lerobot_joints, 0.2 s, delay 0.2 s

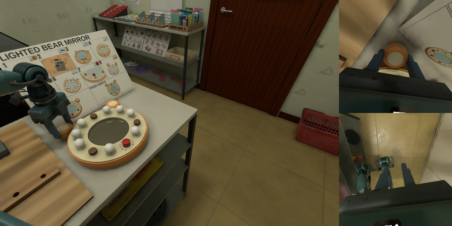R joints 123 80 -108 130 -76 98 54, 316 -316 157, 0 0 -100, -6 -100 0, 30. L joints 93 84 -100 92 -89 81 -73, 401 511 35, 1 -1 -100, 99 15 1, 56. Torso joints 310. Base. Head 17 39. Camera 111 25 449, 74 23 -63, 30 -96 0
{"right_j1.pos": 123.3, "right_j2.pos": 80.1, "right_j3.pos": -107.6, "right_j4.pos": 130.5, "right_j5.pos": -75.8, "right_j6.pos": 98.2, "right_j7.pos": 54.2, "right_grip.pos": 27, "left_j1.pos": 92.6, "left_j2.pos": 84.2, "left_j3.pos": -100.4, "left_j4.pos": 92.2, "left_j5.pos": -89.4, "left_j6.pos": 81.5, "left_j7.pos": -73.2, "left_grip.pos": 51, "t1.pos": 309.6, "forward.pos": 0.0, "left.pos": 0.0, "turn_left.pos": 0.0, "pan.pos": 17.2, "tilt.pos": 39.1}

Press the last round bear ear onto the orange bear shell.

{"right_j1.pos": 123.2, "right_j2.pos": 79.5, "right_j3.pos": -107.6, "right_j4.pos": 130.2, "right_j5.pos": -75.7, "right_j6.pos": 98.2, "right_j7.pos": 54.5, "right_grip.pos": 27, "left_j1.pos": 90.0, "left_j2.pos": 83.3, "left_j3.pos": -101.5, "left_j4.pos": 90.8, "left_j5.pos": -89.3, "left_j6.pos": 78.0, "left_j7.pos": -73.8, "left_grip.pos": 42, "t1.pos": 309.2, "forward.pos": 0.0, "left.pos": 0.0, "turn_left.pos": 0.0, "pan.pos": 17.2, "tilt.pos": 39.1}
